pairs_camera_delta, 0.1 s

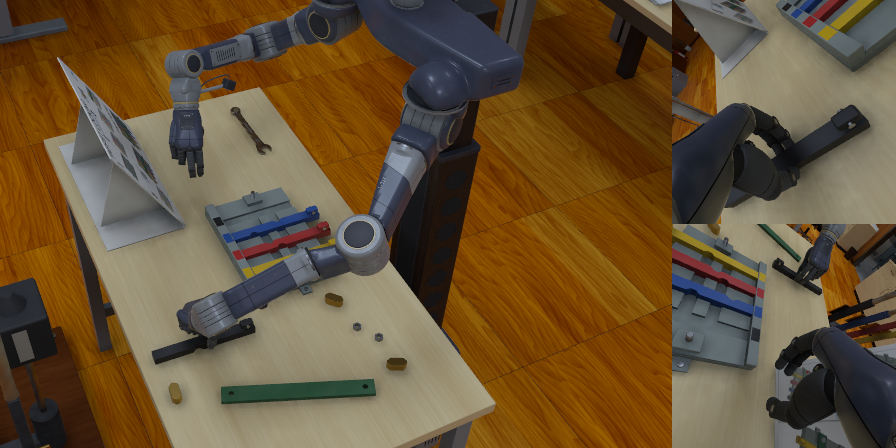R -331 -139 2051, -5 72 69, 11 69 -71, 35, tips 14 22 124, 24 71 125, 7 71 126, -10 40 66, -22 39 59. L -268 238 1812, -5 72 69, 42 64 -64, 19, tips 15 -30 124, 24 -64 125, 6 -64 125, -10 -40 64, -22 -39 58. Base. Camera 2307, 5 -72 -69

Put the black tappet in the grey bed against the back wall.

R: position x=+0 y=+0 z=+0 thumb thumb_x=+0 thumb_y=+0 thumb_z=+0 index index_x=+0 index_y=-1 index_z=+0 middle middle_x=+0 middle_y=+0 middle_z=+0 ring ring_x=+0 ring_y=+0 ring_z=+0 little little_x=+1 little_y=+1 little_z=-1 | L: position x=+0 y=-1 z=+0 grip=-16 thumb thumb_x=+3 thumb_y=-24 thumb_z=-8 index index_x=-2 index_y=+13 index_z=-4 middle middle_x=-1 middle_y=+13 middle_z=-5 ring ring_x=+0 ring_y=+0 ring_z=-3 little little_x=+1 little_y=+0 little_z=-2 | base forward=+0 left=+0 turn_left=+0.0
